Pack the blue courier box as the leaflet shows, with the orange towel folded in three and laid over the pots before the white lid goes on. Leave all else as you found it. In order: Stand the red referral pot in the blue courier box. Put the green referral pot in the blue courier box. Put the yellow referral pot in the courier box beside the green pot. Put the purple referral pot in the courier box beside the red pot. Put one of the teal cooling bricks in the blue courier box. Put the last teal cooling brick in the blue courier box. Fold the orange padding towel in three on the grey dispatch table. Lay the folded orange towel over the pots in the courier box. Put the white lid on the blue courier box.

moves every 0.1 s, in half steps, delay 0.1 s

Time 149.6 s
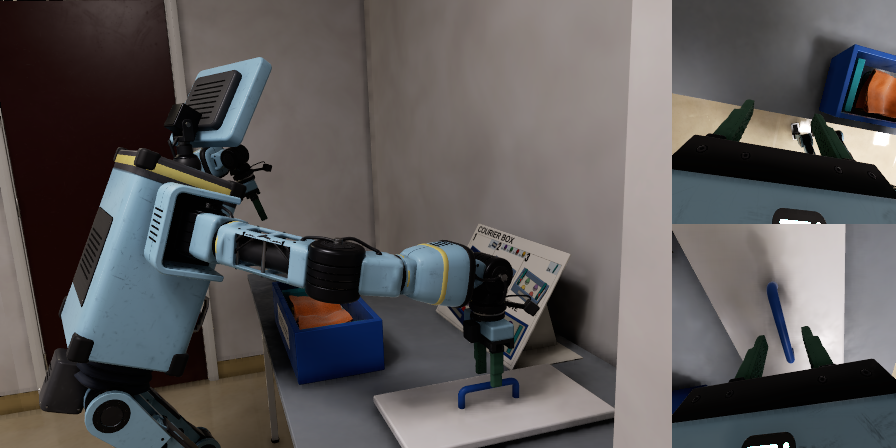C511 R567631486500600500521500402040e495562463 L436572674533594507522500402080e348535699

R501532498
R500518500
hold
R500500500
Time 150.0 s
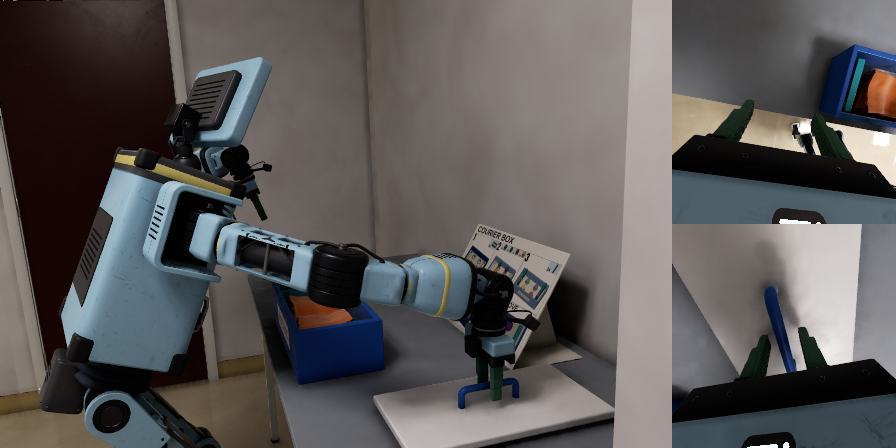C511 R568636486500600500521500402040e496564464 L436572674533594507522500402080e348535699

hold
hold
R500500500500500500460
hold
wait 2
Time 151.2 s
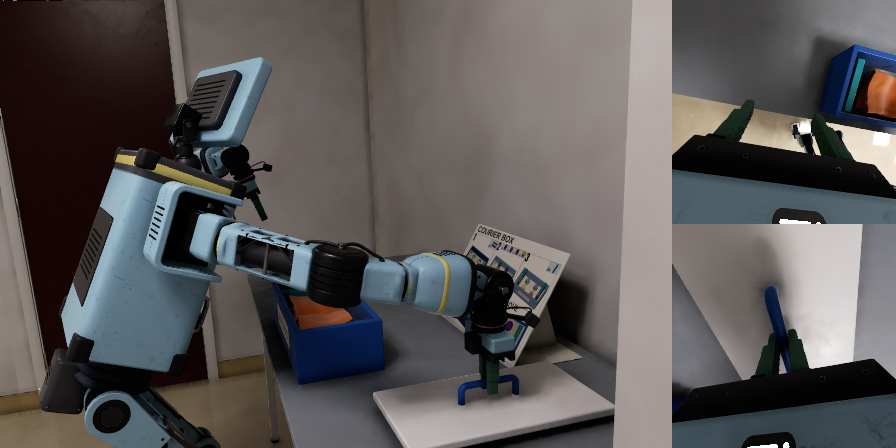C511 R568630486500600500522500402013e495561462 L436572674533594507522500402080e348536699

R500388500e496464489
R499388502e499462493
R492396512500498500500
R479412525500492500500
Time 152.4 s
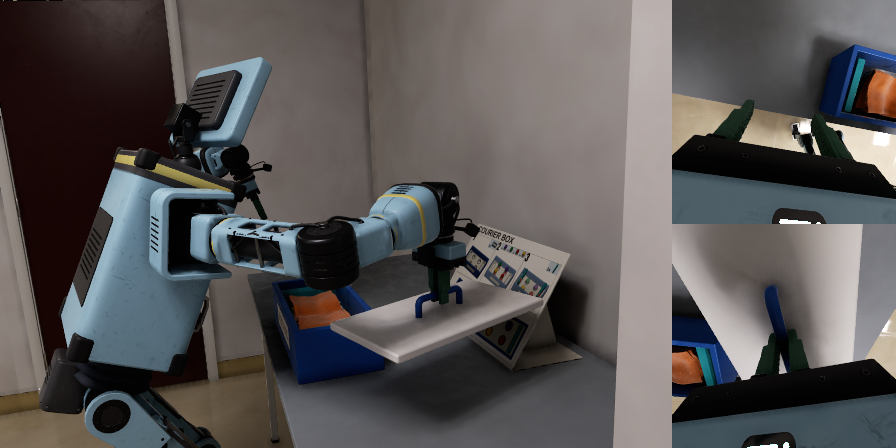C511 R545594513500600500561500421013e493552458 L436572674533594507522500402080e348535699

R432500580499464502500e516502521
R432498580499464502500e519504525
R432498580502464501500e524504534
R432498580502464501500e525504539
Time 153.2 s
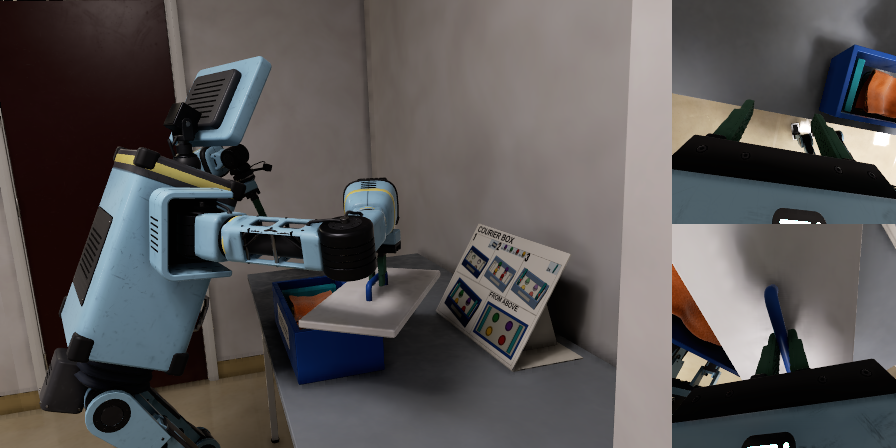C511 R515595548500600500594500465013e503554475 L436572674533594507522500402080e348536699

R433496578500464500500e528502574
R431498577500464500500e526502579
R433498578502464501500e522502582
R433498577500464500500e519502589
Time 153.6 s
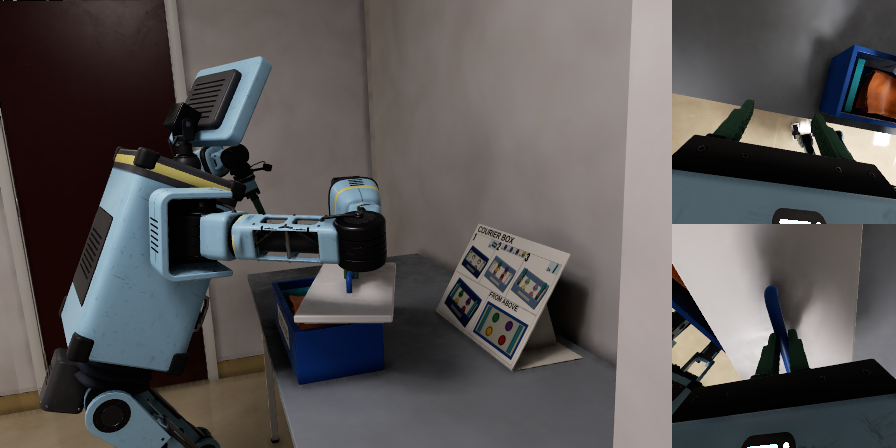C511 R499594567499600500600501496013e509554492 L436572674533594507522500402080e348535699

R438500572500464500500e513502587
R447502563502464501500e507502577
R458512549502472501500e502506559
R470522534500486500500
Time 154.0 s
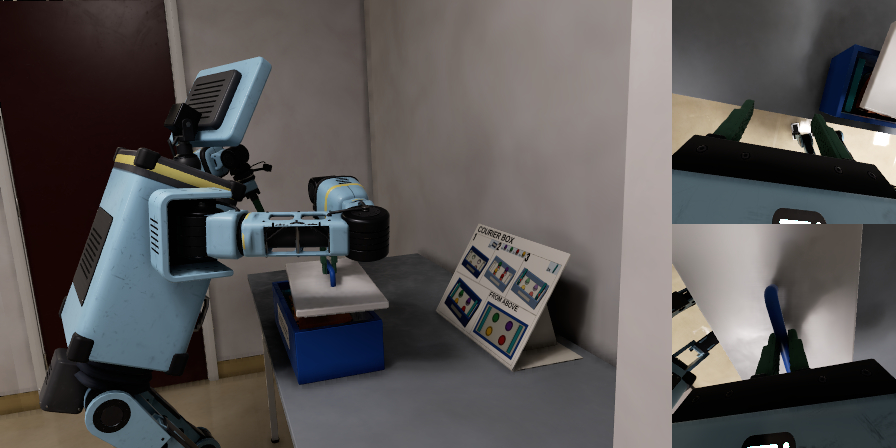C511 R488595580499600500598501519013e511555509 L436572674533594507522500402080e348535699

R480522522
R491512509
hold
hold
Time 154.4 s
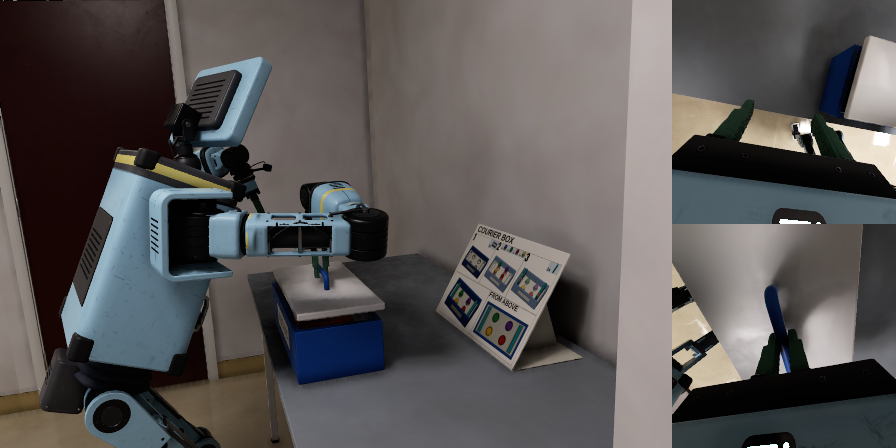C511 R485599584499600500597501523013e511557513 L436572674533594507522500402080e348535699

hold
hold
R495508502500500496500
R492518503498500490500
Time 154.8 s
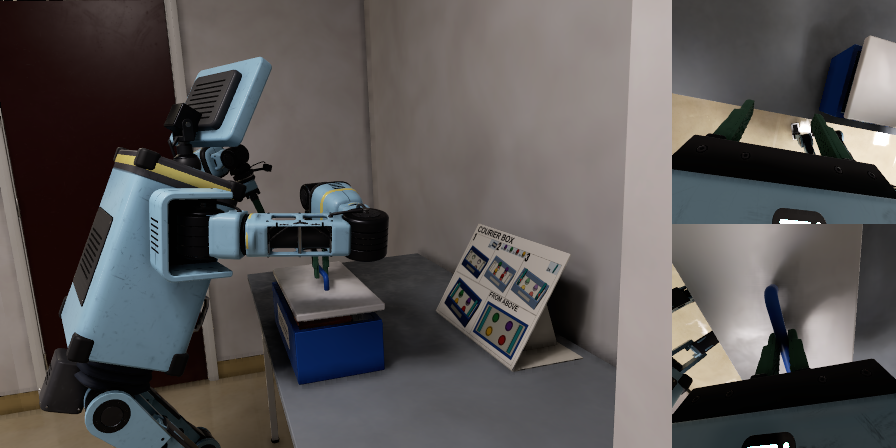C511 R484600584501600500597499522013e511557513 L436572674533594507522500402080e348535699

R492520503
R495514502
R491508505
R485502508
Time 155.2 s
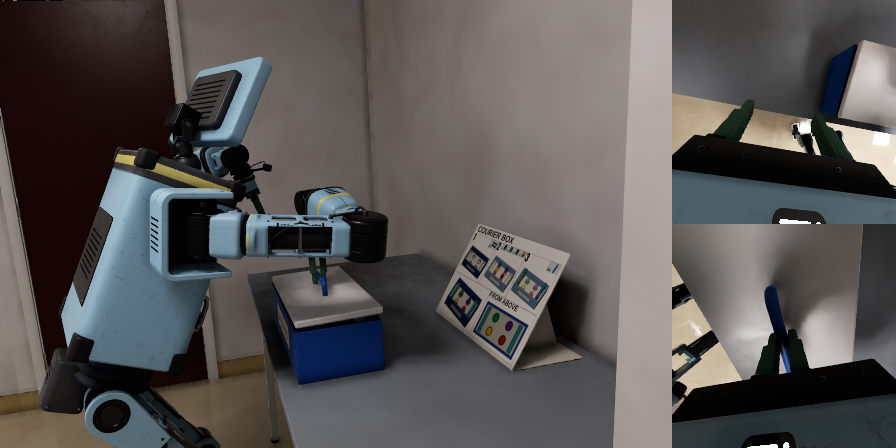C511 R483604585504600499597496522013e510559515 L436572674533594507522500402080e348535699

R487504509
R494504504502500501500
R496506503502500505500
R500506500502500505500
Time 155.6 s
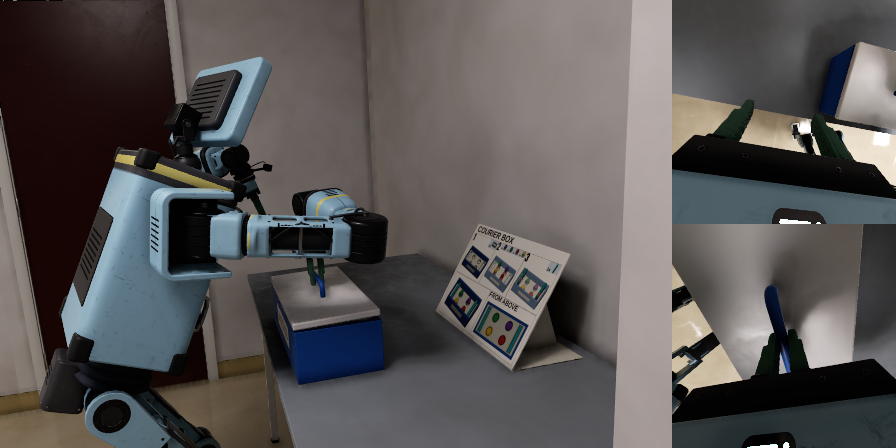C511 R482605585502600500597498522013e510560516 L436572674533594507522500402080e348535699

R501506498502500505500
R504506495
R504504495
hold
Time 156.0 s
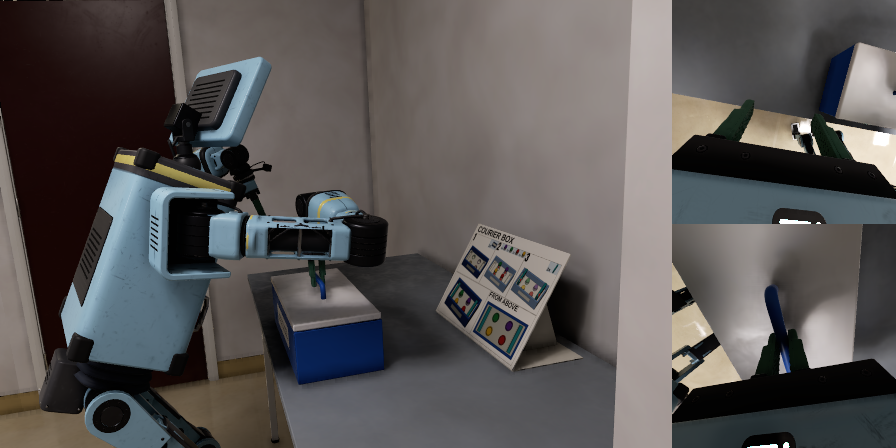C511 R482606585501600501597499522013e510560514 L436572674533594507522500402080e348535699

hold
hold
R500502500500500500517
R500496500500500500527 L500500500
R500474500
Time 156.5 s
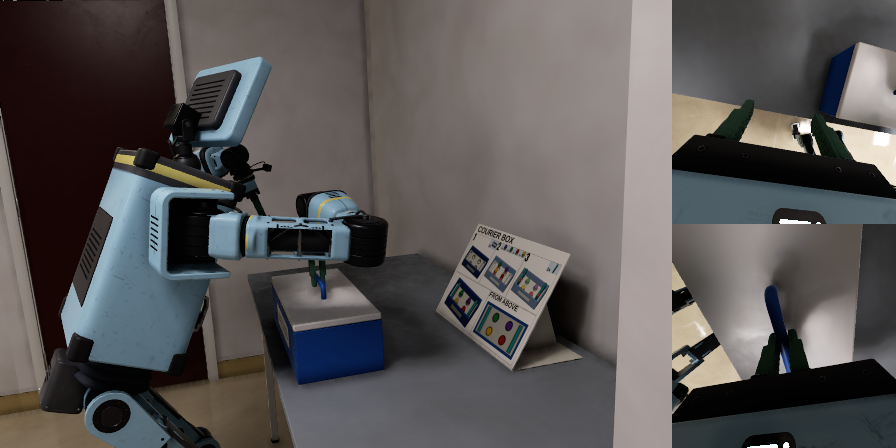C511 R483605585501600501597499522032e510560514 L436572674533594507522500402080e348535699

R498448499500500500524
R495430493
R490420484500500500517e503448495
R484416470e501424480
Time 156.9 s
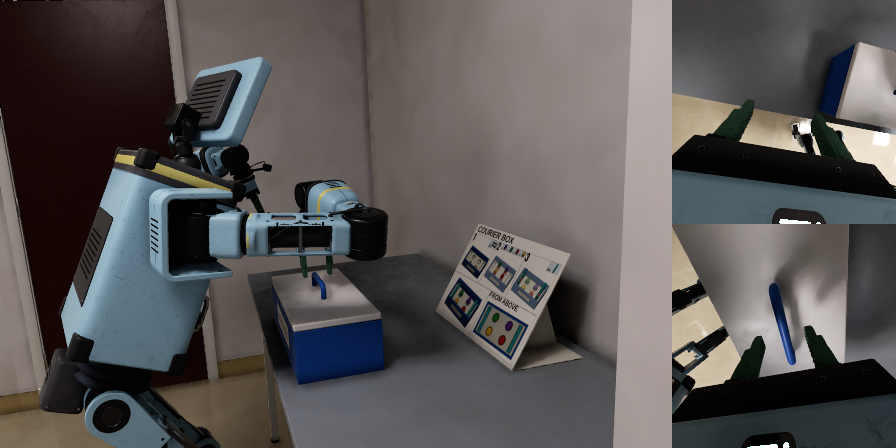C511 R482594584501600501597499522063e511552514 L436572674533594507522500402080e348535699

R476418462500502500510e499428475
R477434464e497448479
R483452472e495458484
R492474485e495474491
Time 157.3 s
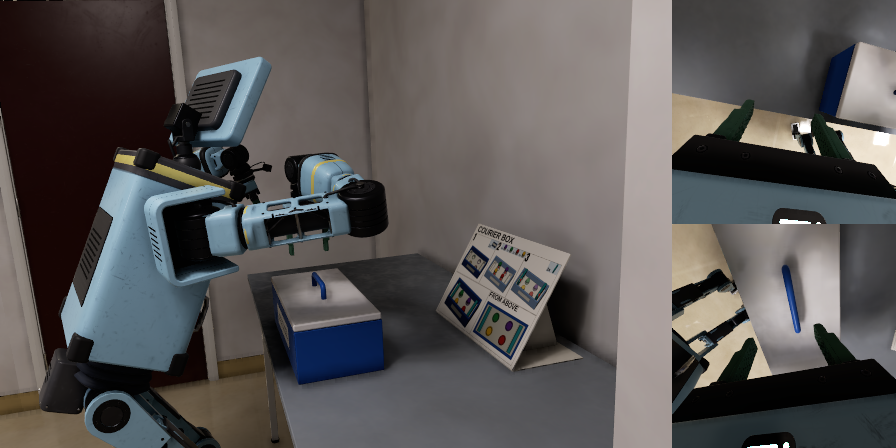C511 R477578577501600502598499522080e510540509 L436572674533594507522500402080e348536699

Re498492499
R500500500 Le498496499
hold
hold
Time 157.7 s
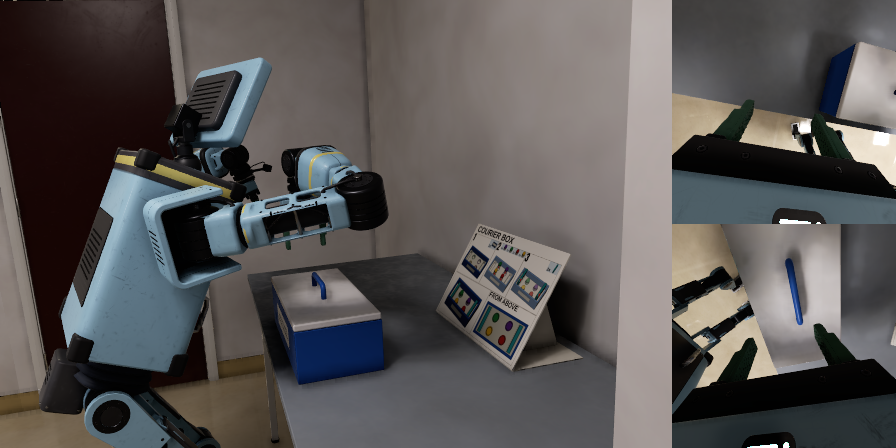C511 R476575576501600501598499522080e510538508 L436572674533594507522500402080e347535699

hold
hold
hold
hold
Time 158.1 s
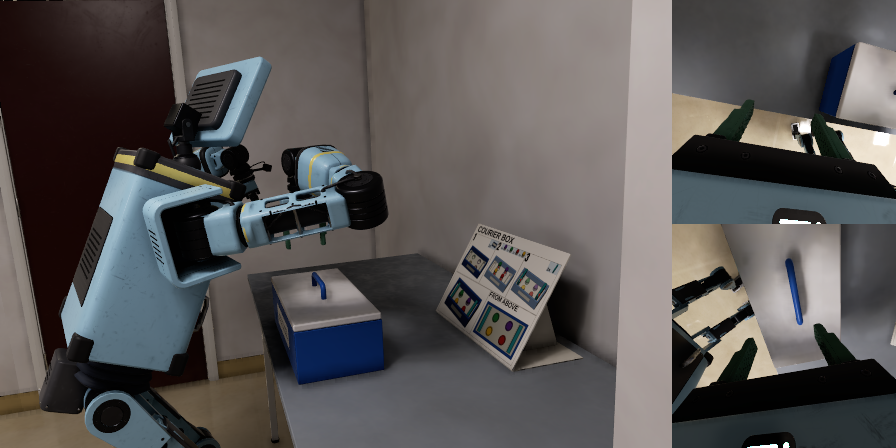C511 R476576576501600501598499522080e510538508 L436572674533594507522500402080e347535699

hold
hold
hold
hold
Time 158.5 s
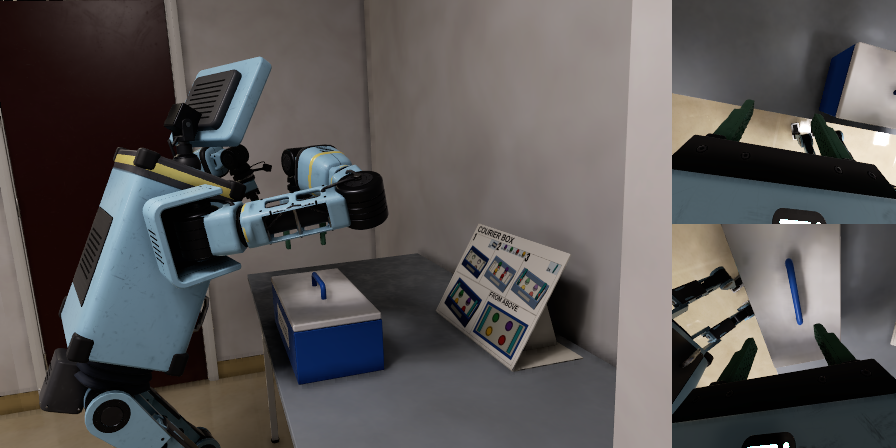C511 R476576576501600501598499522080e510538508 L436572674533594507522500402080e347535699

hold
hold
hold
hold
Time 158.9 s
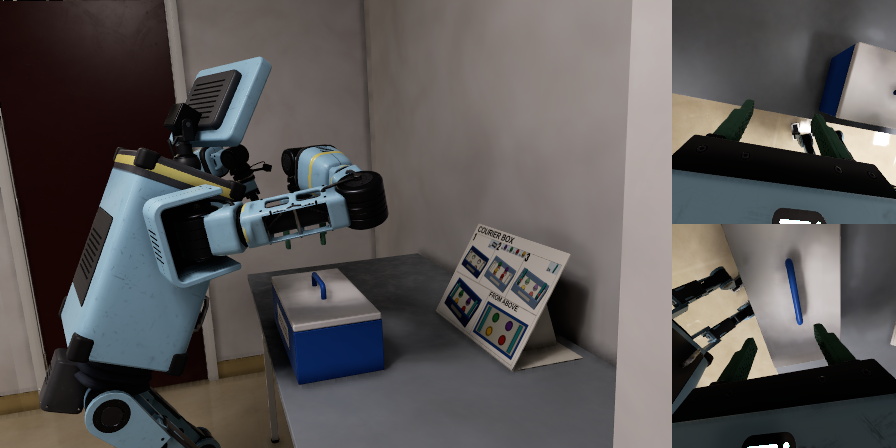C511 R476576576501600501598499522080e510538508 L436572674533594507522500402080e347535699

done
